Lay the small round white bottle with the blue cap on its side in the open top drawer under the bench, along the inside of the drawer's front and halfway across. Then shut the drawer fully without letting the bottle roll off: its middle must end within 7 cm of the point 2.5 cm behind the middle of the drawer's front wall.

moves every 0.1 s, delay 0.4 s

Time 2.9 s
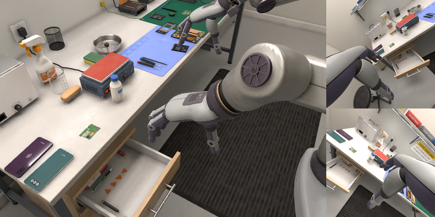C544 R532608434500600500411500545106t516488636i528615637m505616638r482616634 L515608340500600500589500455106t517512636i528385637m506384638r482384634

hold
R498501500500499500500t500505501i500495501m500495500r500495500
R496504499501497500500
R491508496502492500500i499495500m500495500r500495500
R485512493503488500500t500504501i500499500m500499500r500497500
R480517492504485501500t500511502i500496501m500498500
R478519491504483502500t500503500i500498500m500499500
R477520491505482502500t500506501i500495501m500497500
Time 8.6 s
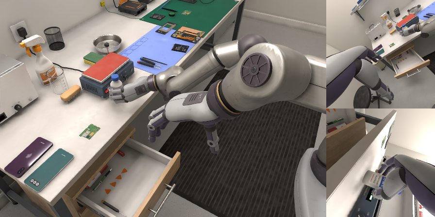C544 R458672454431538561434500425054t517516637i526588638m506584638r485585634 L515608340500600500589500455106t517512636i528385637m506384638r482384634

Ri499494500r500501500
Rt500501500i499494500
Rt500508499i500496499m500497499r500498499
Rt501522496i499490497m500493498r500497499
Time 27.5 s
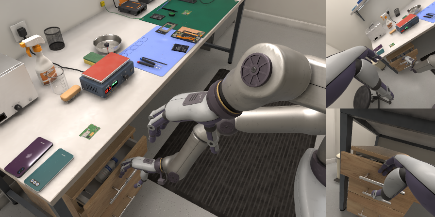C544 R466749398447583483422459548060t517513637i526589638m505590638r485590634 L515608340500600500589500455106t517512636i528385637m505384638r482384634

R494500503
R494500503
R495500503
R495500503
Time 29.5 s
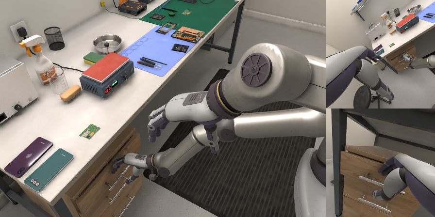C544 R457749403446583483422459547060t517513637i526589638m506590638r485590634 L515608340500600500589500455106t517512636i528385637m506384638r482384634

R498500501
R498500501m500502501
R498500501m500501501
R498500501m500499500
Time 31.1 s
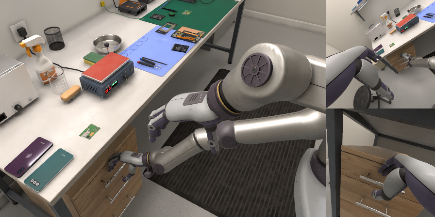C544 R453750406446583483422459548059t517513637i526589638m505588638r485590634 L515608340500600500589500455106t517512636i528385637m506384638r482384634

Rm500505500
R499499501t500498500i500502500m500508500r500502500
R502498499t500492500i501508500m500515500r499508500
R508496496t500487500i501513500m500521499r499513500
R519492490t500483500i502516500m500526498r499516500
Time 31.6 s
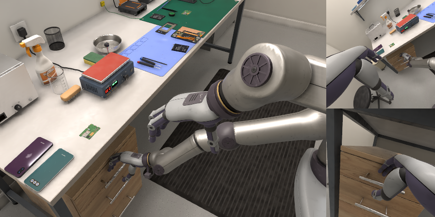C544 R452750406445582484423458548059t517513637i526589638m505587638r485590634 L515608340500600500589500455106t517512636i528385637m505384638r482384634

R529490484t500485500i501514500m500517499r498517500
R534485480t500487499i501510500m500508501r499510500
R536482479m500500501r499507500
R534481481i500505499r500504500
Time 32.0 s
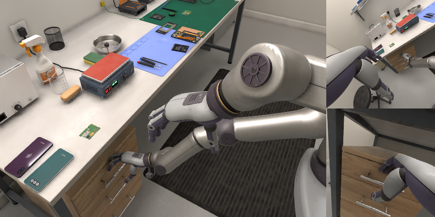C544 R455749405446582484422459548082t517504637i527599638m505605637r484600634 L515608340500600500589500455106t517512636i528385637m506384638r482384634

R530483482
R522487487
R513492492
R506496496
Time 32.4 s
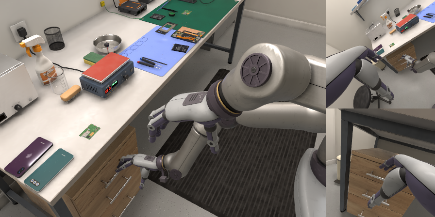C544 R468743397446583483422459548106t517489636i528612638m506617638r483613634 L515608340500600500589500455106t517512636i528385637m506384638r482384634

hold
hold
R500500500
hold
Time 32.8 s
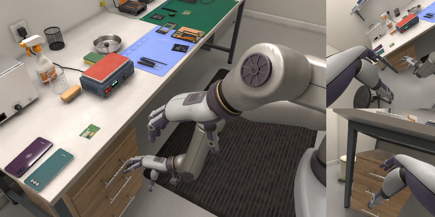C544 R477737391447583483422459548106t517488636i528615637m505616638r482616634 L515608340500600500589500455106t517512636i528385637m505384638r482384634

hold
hold
hold
hold
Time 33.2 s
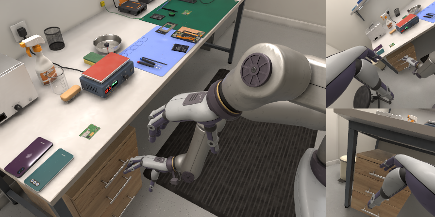C544 R478737391447583483422460548106t517488636i528615637m505616638r482616634 L515608340500600500589500455106t517512636i528385637m506384638r482384634

hold
hold
hold
hold
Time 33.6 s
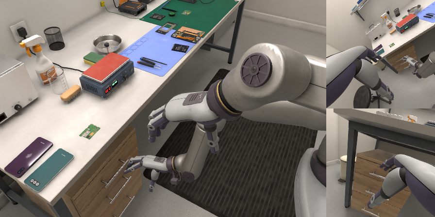C544 R478737391447583483422460548106t517488636i528615637m506616638r482616634 L515608340500600500589500455106t517512636i528385637m505384638r482384634

done
